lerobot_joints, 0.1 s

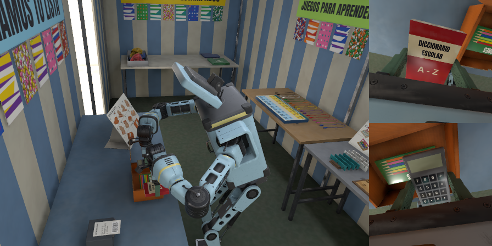R joints 99 17 -83 95 -102 94 -109, 468 -30 123, -2 -1 -100, 10 -99 1, 65. L joints 87 53 -63 122 81 -104 70, 414 246 165, -1 1 -100, 10 -99 -1, 81. Torso joints 437. Base. Camera 422 1246 1041, -12 -88 -46, -99 11 4
{"right_j1.pos": 99.4, "right_j2.pos": 17.0, "right_j3.pos": -83.1, "right_j4.pos": 95.0, "right_j5.pos": -102.1, "right_j6.pos": 94.5, "right_j7.pos": -108.9, "right_grip.pos": 59, "left_j1.pos": 87.3, "left_j2.pos": 53.1, "left_j3.pos": -62.6, "left_j4.pos": 122.4, "left_j5.pos": 80.5, "left_j6.pos": -103.7, "left_j7.pos": 70.4, "left_grip.pos": 74, "t1.pos": 437.0, "forward.pos": 0.0, "left.pos": 0.0, "turn_left.pos": 0.0}

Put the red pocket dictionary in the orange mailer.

{"right_j1.pos": 99.3, "right_j2.pos": 15.6, "right_j3.pos": -83.4, "right_j4.pos": 93.8, "right_j5.pos": -102.5, "right_j6.pos": 94.1, "right_j7.pos": -109.8, "right_grip.pos": 51, "left_j1.pos": 87.4, "left_j2.pos": 53.1, "left_j3.pos": -62.6, "left_j4.pos": 122.4, "left_j5.pos": 80.5, "left_j6.pos": -103.7, "left_j7.pos": 70.4, "left_grip.pos": 65, "t1.pos": 437.1, "forward.pos": 0.2, "left.pos": -0.2, "turn_left.pos": 0.0}
